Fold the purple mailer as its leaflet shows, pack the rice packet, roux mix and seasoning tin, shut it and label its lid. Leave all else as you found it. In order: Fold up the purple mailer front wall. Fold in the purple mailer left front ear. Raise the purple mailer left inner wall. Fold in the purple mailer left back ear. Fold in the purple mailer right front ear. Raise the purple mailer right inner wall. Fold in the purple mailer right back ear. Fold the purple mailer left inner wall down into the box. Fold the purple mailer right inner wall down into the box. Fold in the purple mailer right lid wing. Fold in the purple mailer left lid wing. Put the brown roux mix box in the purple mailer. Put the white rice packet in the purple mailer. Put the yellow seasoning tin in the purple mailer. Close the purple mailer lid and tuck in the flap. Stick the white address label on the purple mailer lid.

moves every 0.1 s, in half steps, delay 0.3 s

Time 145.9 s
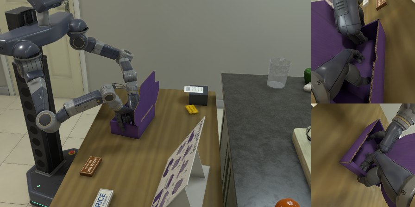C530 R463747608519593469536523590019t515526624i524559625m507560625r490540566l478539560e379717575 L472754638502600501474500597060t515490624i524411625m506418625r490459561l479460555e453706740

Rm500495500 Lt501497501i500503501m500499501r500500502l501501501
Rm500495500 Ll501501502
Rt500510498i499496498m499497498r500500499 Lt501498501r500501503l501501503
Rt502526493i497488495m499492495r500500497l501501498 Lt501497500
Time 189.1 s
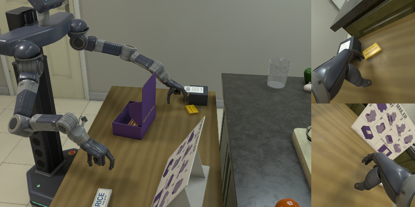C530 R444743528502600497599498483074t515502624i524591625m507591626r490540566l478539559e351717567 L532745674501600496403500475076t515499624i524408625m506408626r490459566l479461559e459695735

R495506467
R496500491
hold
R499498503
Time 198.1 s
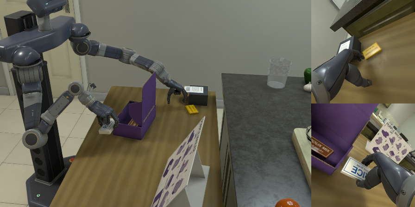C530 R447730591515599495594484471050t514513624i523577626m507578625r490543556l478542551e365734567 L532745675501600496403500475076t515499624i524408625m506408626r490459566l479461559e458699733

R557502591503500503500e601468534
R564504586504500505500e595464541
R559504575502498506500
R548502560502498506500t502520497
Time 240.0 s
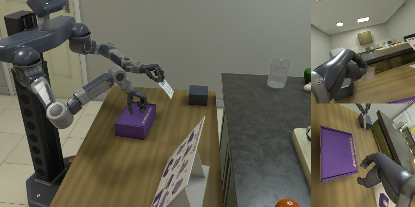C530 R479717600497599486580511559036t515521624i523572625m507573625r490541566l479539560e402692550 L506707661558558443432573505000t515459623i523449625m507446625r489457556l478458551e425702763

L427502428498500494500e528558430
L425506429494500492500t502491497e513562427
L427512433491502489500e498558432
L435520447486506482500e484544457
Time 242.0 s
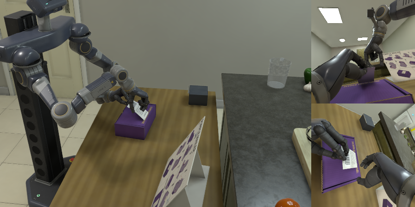C530 R480720610497599486580511559036t515521624i523572625m507573625r490541566l479539560e406694554 L468721627565529430454589494000t515459623i523450625m506447625r489457556l478458551e432725738

R495520513 L486528502
R492522507502500499500 L486528502
R493524503 L488524503
R496524500 L492514501
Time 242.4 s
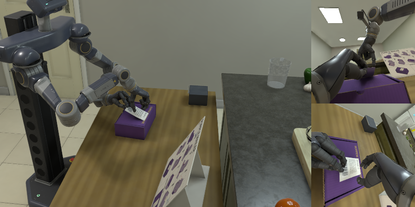C530 R481724617497599486580511558036t515521624i523572625m507573625r490541566l479539560e409694557 L465727628565529430454589494000t515459623i523450625m507446625r489457556l478458551e432726738

R497522499
R497522499 L498500501
R497524499
R497524499
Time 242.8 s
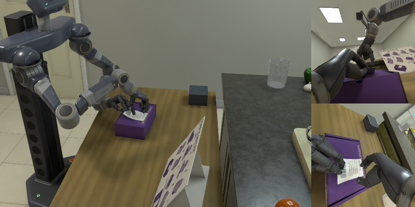C530 R480729618497599487580510559036t515521624i523572625m507573625r490541566l479539560e407698557 L463732628565529430454589494000t515459623i523450625m507446625r489457556l478458551e432726737

R498520501
R497514499
Ri501502501
Ri501503501
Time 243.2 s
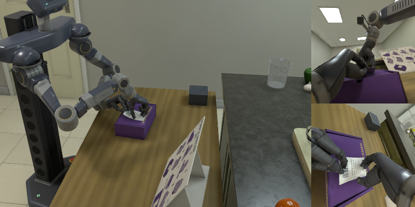C530 R480734618497599487580510559036t515521624i523572625m507573625r490541566l479539560e406701558 L463733628565530430454589494000t515459623i523450625m507446625r489457556l478458551e432726737

hold
Ri501504501 Lt501493498i499505498
Ri501505502 Lt500498499i500502499m500501499
R496512500 Lt500501500i500499500m500499500
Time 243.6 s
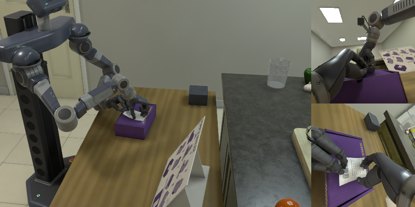C530 R480735618498599488581509559035t515521624i524570624m507573625r490541566l479539560e405702558 L463733628565530430454589494000t515459623i523450625m507446625r489457556l478458551e432726737

Ri500506502 Lt500502500i500498500m500498500
Lt500503500i500496500m500496500
Lt500505500i500495500m500495500
Ri501507501 Lt501511500i500489500m500491500r500502504l501502503
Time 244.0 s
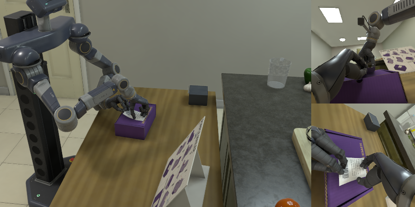C530 R480735618498599488581508559035t515521624i524570625m507573625r490541566l479539560e405702558 L463733628565530430454589494000t515460623i523449625m507446625r489457556l478458551e432726737

Ri501508501 Lt501512501r500501503l500501503
Ri501508502 Lt502512501i500493500r500502507l500501504
Ri501509502 Lt502511501r500500504l500501502
Lr500500504l501502504
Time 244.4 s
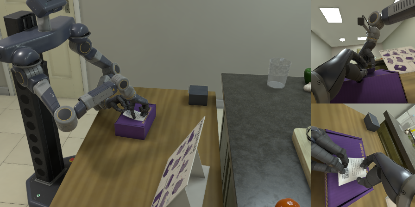C530 R480735618498599488581508559035t515521624i523570625m507573625r490541566l479539560e405702558 L463732628565530430454589494008t514465623i523443625m507440625r489457557l478458552e432726737

Ri501510501 Lt501510501r500500502
Lt501511501r500500502l501501503
Ri502511501 Lt501511502r500500502
Ri502511502 L495506498t501511502l501500502
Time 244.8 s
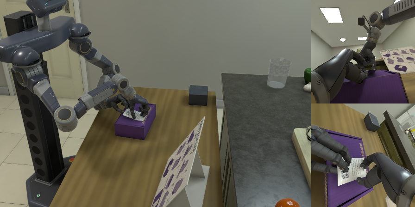C530 R480734618498599488581508559035t515521624i523570625m507573625r490541566l479539560e405702558 L463732628566529430454589494019t515470623i523436625m507435625r490459563l478460556e432726737

Ri502511502 L485504500501500502500t501511502r500501501
Ri502512502 L473500502502498504500
L467498505502498504500t502510501
Ri500514502 L463498504502498506500
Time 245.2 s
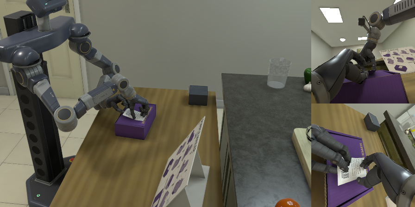C530 R480735618498599488581508559036t515521624i524571625m507573625r490541566l479539560e405702558 L463732629566530431454589494021t515472624i523436625m507435625r490459565l479461559e432726737

L461504505507494512500
Ri500514501 L463508504512490519500t500503500e506508478
Ri500514501 L463514504515488522500t499503501e516508465
L465516504517486525500t498496500e503514466
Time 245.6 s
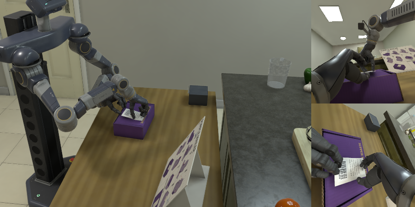C530 R480734618498599488580508559036t515521624i524571626m507573625r490541566l479539560e405702558 L456731630566534433450587495026t517477625i523436625m507435625r490460566l479461560e430727737

L471520503520488527500t498492499e496516469
Ri500507500 L481524501522492523500t499492499e498514475
Ri500505500 L493528499524496521500e494512485
Ri501504500 L503528497523498519500t500497500
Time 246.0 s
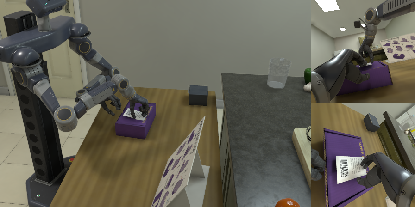C530 R480734618499599489580508559039t515521624i524577626m507573625r490541566l479539560e405702558 L449735631564553444436577499027t516478625i523436625m507435625r490460566l479461560e431729732

Ri501503501 L514522497516500513500
Ri501502501 L520512496507500506500
Ri501501501 L516506498503500501500
Ri501500501 L506502500
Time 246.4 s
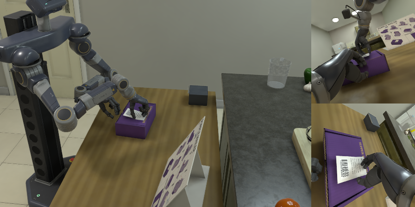C530 R480734618499599489581508559039t515521624i523578625m507573625r490541566l479539560e405702558 L447742631556570456425566509020t515471624i523436625m507435625r490460566l479461560e430732728

hold
Ri501499501 Lm499499501
R493516499i501498500 Lm499498501
R480516504i501497500e497500497 Lm499498502
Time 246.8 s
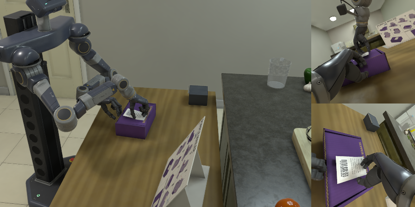C530 R480734618499599489581508559039t515521624i524577626m507573625r490541566l479539560e405702558 L450743631555572457424565511019t515471624i523436625m507437624r490460566l479461560e429732728

R464516508e490502491
R457516511i501495500
R457516511496498506500 Lm500497501
R455516516i501493499
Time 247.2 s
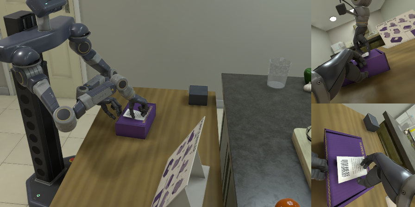C530 R478734619499599489581507558039t515521624i524577626m507573625r490541566l479539560e404702557 L450743630555572457425565511019t515471624i523436625m506437625r490460566l479461560e429732728

R454518515i501493499
R455518512i501493499
R457514511i501495500 Lm500496501
R458512513497496503500
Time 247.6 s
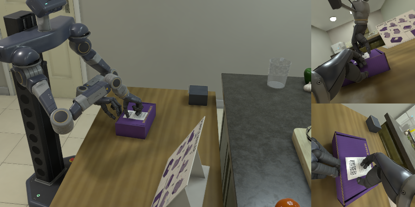C530 R471734621499599488581507558038t515521624i523575625m507573625r490541566l479539560e401703555 L449743631555571457425565511019t515471624i523436625m506437625r490460566l479461560e429732728

R461508511
R473496507i501502501
R486484503e509482496
R494472502i500503501
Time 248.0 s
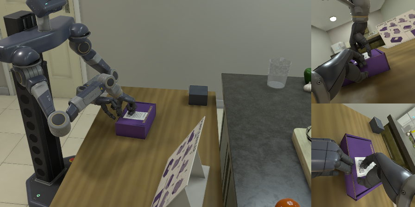C530 R463735623499599488580508559034t515521624i524568624m507573625r490541566l479539560e398706555 L450743631555572457425565511019t515471624i523436625m506436625r490460566l479461560e429732728

R494468502i500503500
R496480502i499502500 Lm500501500
Lm500502500
R498498501 Lm500502499
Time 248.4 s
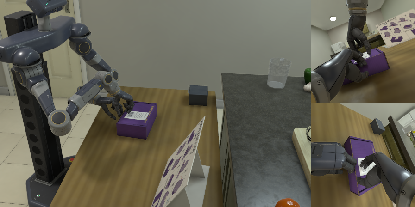C530 R460732624498599487580510560036t515521624i524571626m507573625r490541566l479539560e399704554 L450743631555572458424564511021t515471624i523436625m506433626r490460566l479461560e429732728

Lm500502499
R497498499t500496500i500505500m500504500 L496498502
R495496493t500487500i500513500m500513500 L491494504501498502500
R492492486t500479500i500521500m500520500 L487488505503494503500
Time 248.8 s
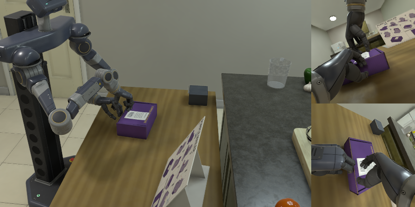C530 R460730624497599487580510560036t515521624i523572625m507573625r490541566l479539560e400703554 L450743631555572458424564511020t515471624i523436625m506435626r490460566l479461560e429732728

R491488478m500517500 L484484509503494503500
R489484474 L484482513503494503500t500504500i500495500m500496500
R487482469 L490482517503492503500t500513500i500486500m500487500
R484480466 L496480521503490501500t500519500i500481500m500481500
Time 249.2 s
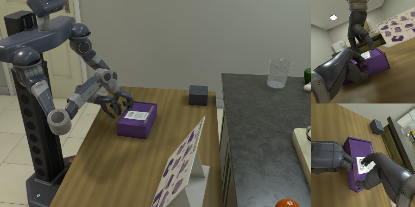C530 R459729622497599487580510560067t515506625i523588626m507588625r490541566l479539560e399702553 L448741632555573460423563510020t515471624i523436625m506435625r490460566l479461560e428733727

R483478464 L501476528503490501500
R484476461 L505474534503490501500
R484478461 L507472538503488501500
R482478462e475488480 L508470540503488501500
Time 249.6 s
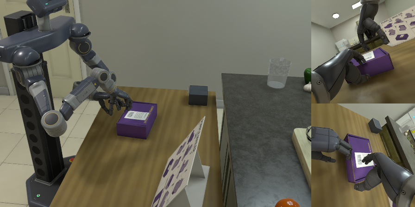C530 R456725615498599487580510560079t515499624i523594626m507594625r490541566l479539560e395702549 L447737636556575465421562506049t515485625i523421625m506421625r490460566l479461560e426734726

R482476462 L508470540503488501500
R484476461 L509472542503488501500
R484478461 L510470541503486501500
R485478463 L510470539503488501500
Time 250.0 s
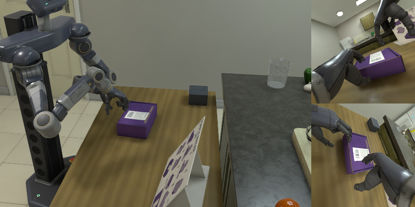C530 R453720606498599487580510560079t515499624i523594626m507594625r490541566l479539560e389700545 L449731644558576471420560501059t515490624i523417625m506416625r490460566l479461560e426734728

R485478463 L508472540501488502500e490502508
R485478463 L508472540500488500500
R484480467 L508474536502488499500
R487484473 L508476531503490501500
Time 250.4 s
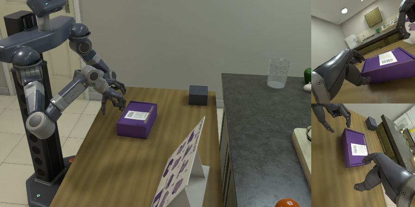C530 R450715597498599487580510560079t515499624i523594626m507594625r490541566l479539560e383699541 L451725653559578478420559494059t515490624i523417625m506416625r490460566l479461560e426733729

R491486478 L505482524503492501500
R491490484 L501486519
R494494492 L500492511500498500500
L500498504500498500500
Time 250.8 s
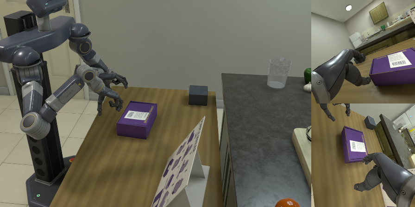C530 R447711590498599487580510560079t515499624i523594626m507594625r490541566l479539560e378698539 L453719661560578484420559489059t515490624i523417625m506416625r490460566l479461560e425733730

hold
hold
hold
hold
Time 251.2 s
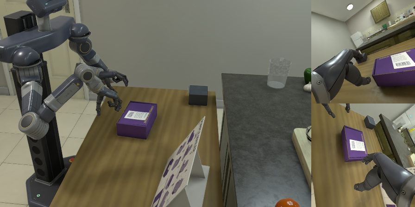C530 R446710589497599487580510560079t515499624i523594626m507594625r490541566l479539560e377698538 L454718663560579485420559487059t515490624i523417625m506416625r490460566l479461560e424734730

hold
R499500503
hold
hold
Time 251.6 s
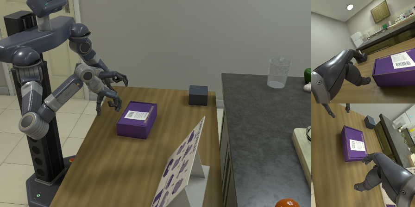C530 R446710589497599487580510560079t515499624i523594626m507594625r490541566l479539560e377698538 L454718663560579485420559487059t515490624i523417625m506416625r490460566l479461560e424734730

R499498503
hold
hold
hold
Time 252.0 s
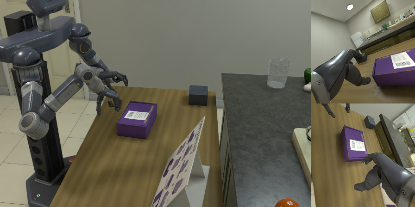C530 R446710589497599487580510560079t515499624i523594626m507594625r490541566l479539560e377698539 L454718663560579485420559487059t515490624i523417625m506416625r490460566l479461560e424734730

done
